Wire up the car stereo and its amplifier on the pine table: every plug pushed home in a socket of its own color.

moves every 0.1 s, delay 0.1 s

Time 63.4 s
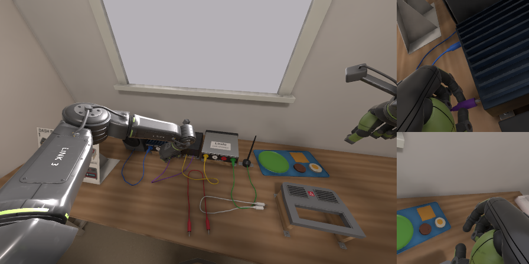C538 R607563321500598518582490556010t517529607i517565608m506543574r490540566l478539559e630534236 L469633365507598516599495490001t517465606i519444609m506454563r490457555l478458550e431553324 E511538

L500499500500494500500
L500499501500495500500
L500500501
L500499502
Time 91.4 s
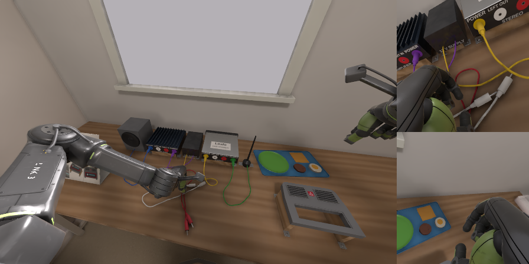C538 R608563321500598518582490556010t517529607i517565608m506543574r490540566l478539559e630534237 L488638332515599499503499400010t517471606i518435608m506457574r490460566l479461560e410563316 E511538

hold
L499499499
L500500499
L506506501501499500500e512502506
L513513502501497500500
L513515502501497500500
L508513501
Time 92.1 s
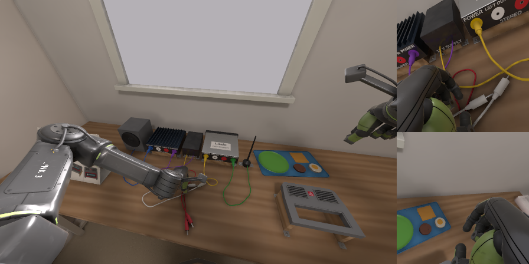C538 R608563321500598518582490556010t517529607i517565608m506543574r490540566l478539559e630534237 L491641332515599501505500400010t517471606i518435608m506457574r490460566l479461560e415565319 E511538

L503508500
L500505499
hold
hold
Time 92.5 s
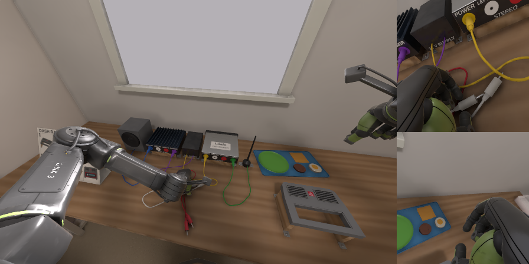C538 R607563321500598518582490556010t517529607i517565608m506543574r490540566l478539559e630535237 L493646333515599502506501400010t517471606i518435608m506457574r490460566l479461560e418568320 E511538

hold
Lt500495500i500505500
hold
hold
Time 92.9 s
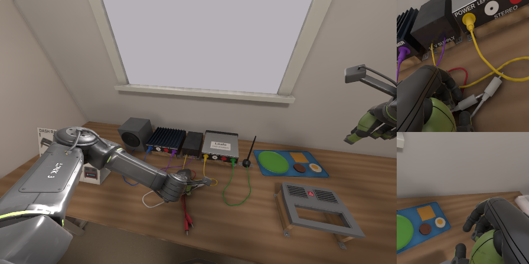C538 R608563321500598518582490556010t517529607i517565608m506543574r490540566l478539559e630535237 L493645333515599502506501400006t517468606i518438608m506457574r490460566l479461560e418568320 E511538

L499501499i500505500
Li500505500
Lt500502500
Li500501500
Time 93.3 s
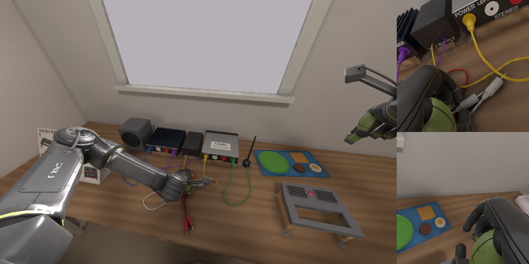C538 R607563321500598518582490556010t517529607i517565608m506543574r490540566l478539559e630535237 L493645333515599502506501400003t517466607i518441608m506457574r490460566l479461560e418568320 E511538

Lt501492496i502509496m500499498r500500499l500500498
Lt502482491i503516490m500500497r500500497
Lt503477486i504521485m500500497l501500497
Li504520486m500500497r500500497
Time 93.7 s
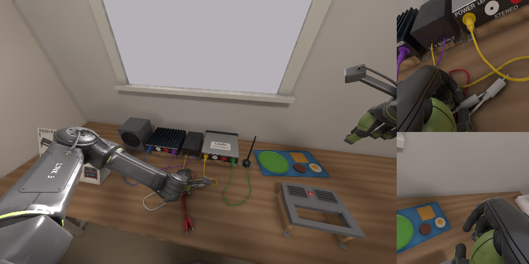C538 R607563321500598518582490556010t517529607i517565608m506543574r490540566l478539559e630535237 L493646333515599502506501400000t517465605i520443607m506457572r490460564l478461558e418568320 E511538

Lt503479487m500500497r500500497l501499497
Lm500500497r500500497
Lt503479486i504521485m500500497r500500497l500500498
Li505521485m500500497r500500497l500500498
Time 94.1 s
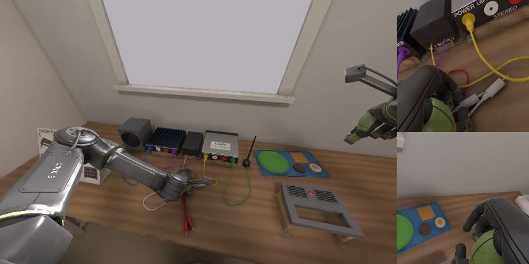C538 R607563321500598518582490556010t517529607i517565608m506543574r490540566l478539559e630534237 L493646333515599502506501400000t517464605i519443607m506457568r490460560l479460555e418568320 E511538

hold
Lt503479486m500500497r500499498l500499498
hold
hold
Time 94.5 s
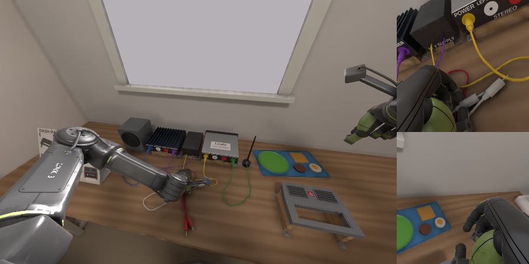C538 R607563321500598518582490556010t517529607i517565608m506543574r490540566l478539559e630534237 L493646333515599502506501400000t517463605i518443607m506457565r490460558l479460553e418568320 E511538

Li505522485m500499498r499499499l500499499
hold
hold
Lr500499499l500500499
hold
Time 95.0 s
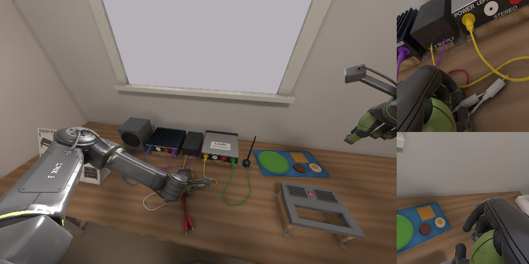C538 R607563321500598518582490556010t517529607i517565608m506543574r490540566l478539559e630535237 L493646333515599502506501400000t517463605i518443608m506456563r490459557l478458552e418568320 E511538

hold
hold
hold
hold
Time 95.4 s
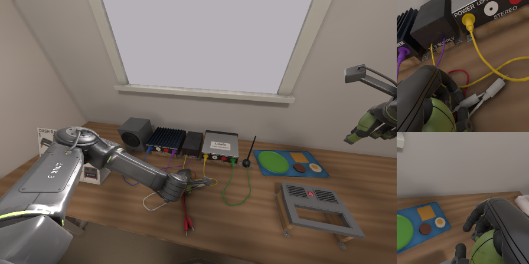C538 R607563321500598518582490556010t517529607i517565608m506543574r490540566l478539559e630535237 L493646333515599502506501400000t517463605i518443608m506456563r490458556l478459551e418568320 E511538

hold
hold
hold
hold
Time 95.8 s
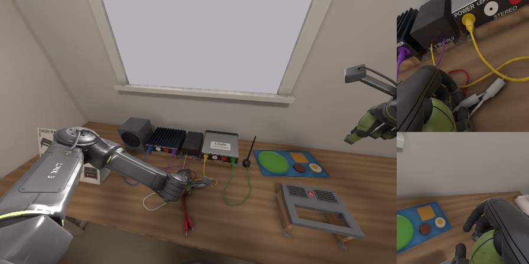C538 R607563321500598518582490556010t517529607i517565608m506543574r490540566l478539559e630535237 L493646333515599502506501400000t517463605i518443608m506456563r490458556l478459551e418568320 E511538

hold
hold
hold
hold
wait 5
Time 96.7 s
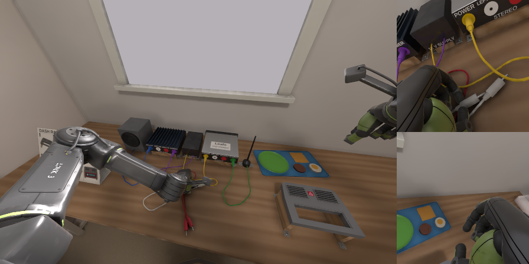C538 R607563321500598518582490556010t517529607i517565608m506543574r490540566l478539559e630535237 L493645333515599502506501400000t517463605i519443608m506456563r490458556l478459551e418568320 E511538

hold
hold
hold
hold
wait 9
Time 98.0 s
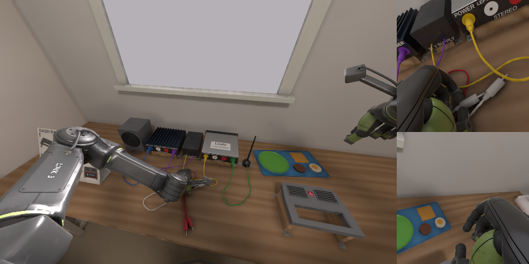C538 R607563321500598518582490556010t517529607i517565608m506543574r490540566l478539559e630535237 L493645333515599502506501400000t517463605i519443608m506456563r490458556l478459551e418568320 E511538

hold
hold
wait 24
L499493499
L499485499500499500500
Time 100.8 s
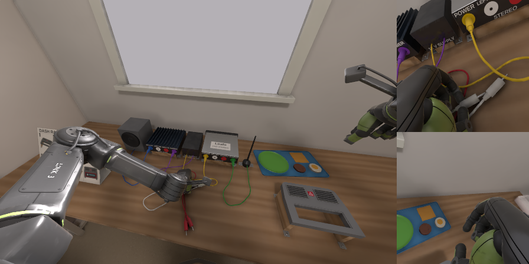C538 R607563321500598518582490556010t517529607i517565608m506543574r490540566l478539559e630535237 L493645333515599502506501400000t517463605i519443608m506456563r490458556l478459551e418568320 E511538

L499477499501496500500
L498473499501492500500
L495470500501487499500
L490470503501484499500
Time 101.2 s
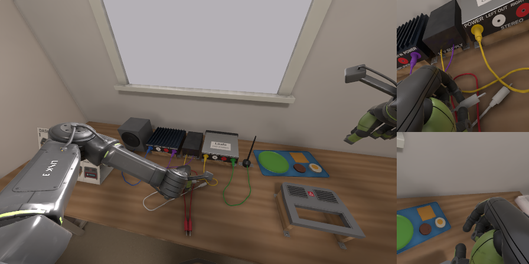C538 R608563321500598518582490556010t517529607i517565608m506543574r490540566l478539559e630534237 L493637333515599503512501401000t517463606i518443608m506456563r490458556l478459551e418564320 E511538

L482475505501483499500
L476481507502482499500
L471488509502482499500
L469494510502482500500
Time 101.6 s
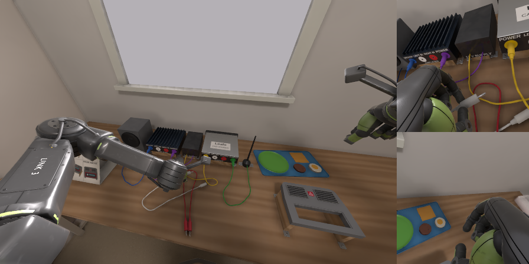C538 R607563321500598518582490556010t517529607i517565608m506543574r490540566l478539559e630534237 L486626335515598509537503407000t517463606i518443608m506456563r490458556l478459551e415560319 E511538

L468498511502482500500
L469500511502482500500e489499493
L469500510502482500500
L469499510502482500500
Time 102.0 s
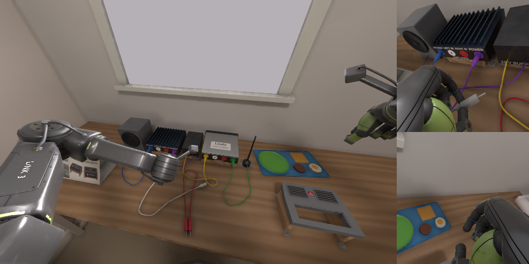C538 R608563321500598518582490556010t517529607i517565608m506543574r490540566l478539559e630534237 L473625340512598516561505421000t517463606i518443608m506456563r490458556l478459551e409559316 E511538

L469500511502482500500
L470502511502482500500
L470503512502482501500
L471505513502482501500
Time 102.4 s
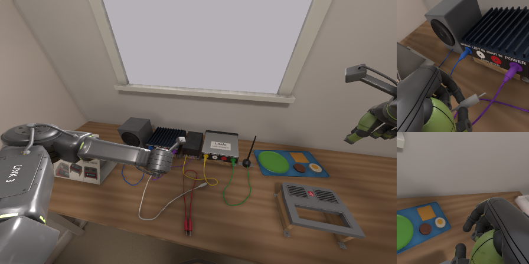C538 R608563321500598518582490556010t517529607i517565608m506543574r490540566l478539559e630534237 L458626346507597522582507443000t517463606i518443608m506456563r490458556l478459551e403561312 E511538

L474509515502482501500
L477513516502482501500
L482515516502484501500
L488515514501487500500
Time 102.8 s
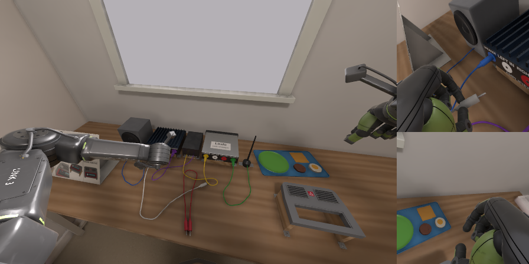C538 R608563321500598518582490556010t517529607i517565608m506543574r490540566l478539559e630534237 L448630353500597525593510464000t517463606i518443608m506456563r490458556l478459551e403563311 E511538

L494509507501492500500
hold
hold
hold
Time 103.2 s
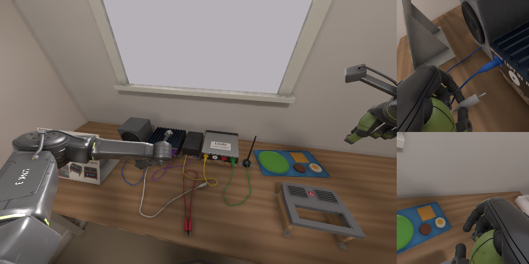C538 R607563321500598518582490556010t517529607i517565608m506543574r490540566l478539559e630534237 L444634356496596526597510477000t517463606i518443608m506456563r490458556l478459551e405565313 E511538

L499499500
hold
hold
hold
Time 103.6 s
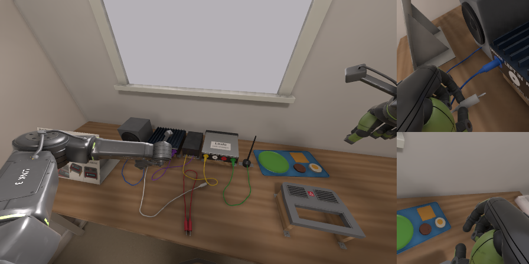C538 R608563321500598518582490556010t517529607i517565608m506543574r490540566l478539559e630534237 L444634357496596526597510477000t517463606i518443608m506456563r490458556l478459551e405565313 E511538

hold
L502498508498500500500
L504497517497499500500
L505497521497499501500
L504498519497499501500
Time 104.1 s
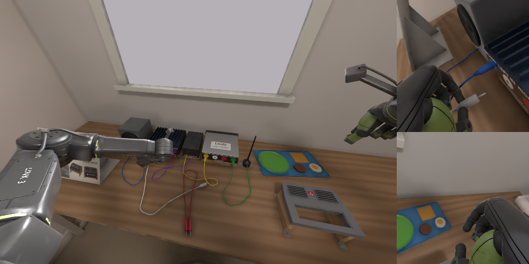C538 R608563321500598518582490556010t517529607i517565608m506543574r490540566l478539559e630534237 L445634361495597523597510477000t517463606i518443608m506456563r490458556l478459551e409565315 E511538

L503498515498499500500
L502498509
L500498504
L500499501
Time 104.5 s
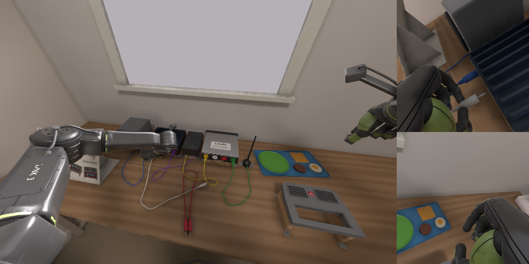C538 R607563321500598518582490556010t517529607i517565608m506543574r490540566l478539559e630534236 L447633367495598520597510478000t517463606i518443608m506456563r490458556l478459551e411565317 E511538

hold
hold
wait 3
L500499498
hold
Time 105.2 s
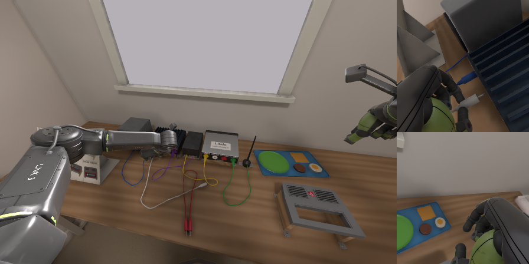C538 R607563321500598518582490556010t517529607i517565608m506543574r490540566l478539559e630534237 L447633367495598521597510478000t517463606i518443608m506456563r490458556l478459551e412565317 E511538

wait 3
L499499500
L499499501
L499499503
L500499504
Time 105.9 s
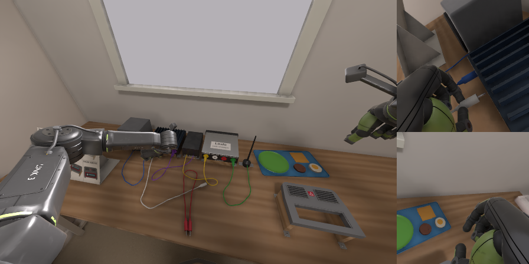C538 R607563321500598518582490556010t517529607i517565608m506543574r490540566l478539559e630534237 L447633367495598520597510478000t517463606i518443608m506456563r490458556l478459551e412565317 E511538

L500499504
L500499504
L500499504
L501499506
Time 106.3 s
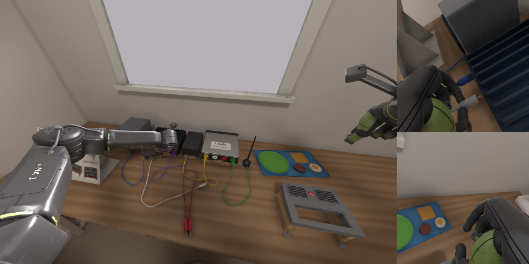C538 R607563321500598518582490556010t517529607i517565608m506543574r490540566l478539559e630534237 L447633369495598520597510478000t516463606i518443608m506456563r490458556l478459551e412565317 E511538

L502499508
L503499509
L504498511
L505498513
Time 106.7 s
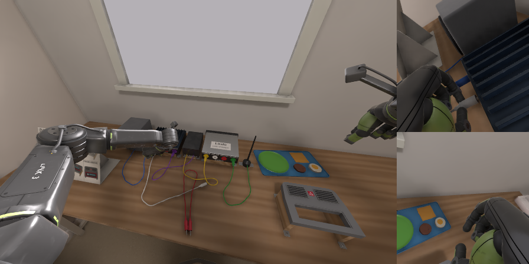C538 R608563321500598518582490556010t517529607i517565608m506543574r490540566l478539559e630534237 L447634371494598520597510478000t515463605i518443608m506456563r490458556l478459551e414565319 E511538

L506498515
L505499513
hold
hold
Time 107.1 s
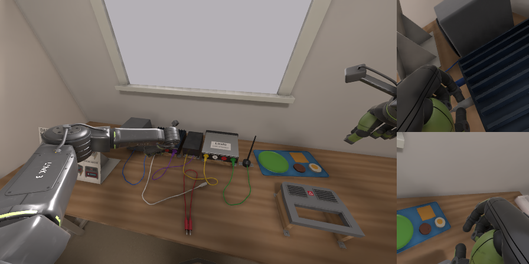C538 R608563321500598518582490556010t517529607i517565608m506543574r490540566l478539559e630535238 L448633374494598520597510479000t514463605i518442608m506456563r490458556l478459551e416565320 E511538

L502500506
L500500502
L499500500
L498500499
